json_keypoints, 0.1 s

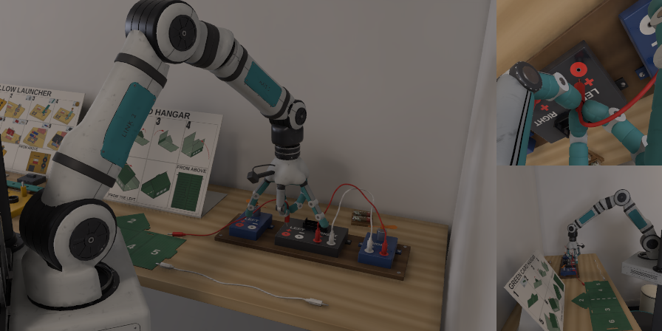R 573 250 94, 6 1 -100, 69 72 4, 6, tips 0 -11 132, 90 -29 145, 6 9 133, -7 8 133, -100 -32 140. Base. Camera 42 -788 617, 36 87 -33, 93 -37 3
{"arm": {"points": [566.4, 249.3, 213.8, 564.6, 240.6, 93.4, 582.4, 259.3, 94.6], "thumb": [0.0, -11.1, 132.5], "index": [89.6, -29.0, 144.8], "middle": [6.0, 8.8, 132.7], "ring": [-7.0, 8.4, 132.9], "little": [-100.2, -32.4, 139.9]}, "base": [0.0, 0.0, 0.000]}

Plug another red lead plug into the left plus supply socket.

{"arm": {"points": [566.9, 249.2, 207.6, 566.4, 242.5, 87.4, 580.2, 257.0, 88.2], "thumb": [0.0, 1.2, 122.2], "index": [90.2, -29.0, 144.0], "middle": [-1.5, -1.8, 123.0], "ring": [0.5, -1.2, 123.2], "little": [-100.2, -32.3, 139.9]}}
